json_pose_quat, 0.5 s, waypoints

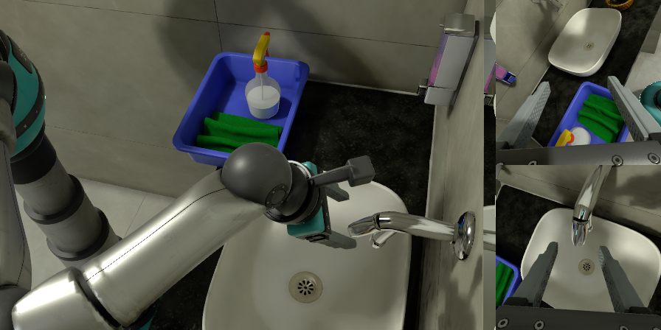R 386 -443 321, 55 3 -83, -41 -86 -30, 56. L 397 92 417, 3 -80 -60, -94 18 -29, 80. Camera 146 -707 886, 24 58 -78, 88 -47 -8
{"right": {"position": [0.386, -0.443, 0.321], "rotation": [0.087, -0.925, 0.247, -0.275], "gripper": 0.056}, "left": {"position": [0.397, 0.092, 0.417], "rotation": [0.249, 0.520, -0.726, 0.375], "gripper": 0.080}}

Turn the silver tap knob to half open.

{"right": {"position": [0.425, -0.442, 0.265]}, "left": {"position": [0.398, 0.091, 0.417]}}
